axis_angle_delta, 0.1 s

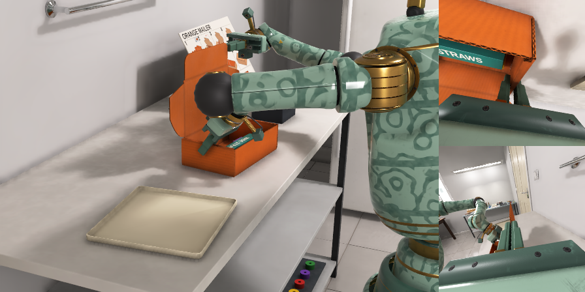R 655 -109 280, 0 100 2, 100 0 1, 2. L 578 124 60, 59 1 -81, -3 100 0, 9. Base. Camera -284 1415 632, 50 -79 -34, -84 -54 1

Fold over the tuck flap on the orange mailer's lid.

right position: -0.1 0.1 0.0; rotation: -0.06 -1.00 0.02 0.9; gripper: 0.0
left position: 0.0 -0.1 0.1; rotation: -0.51 -0.28 -0.81 0.3; gripper: 0.6
base: 0.0 0.0 0.0
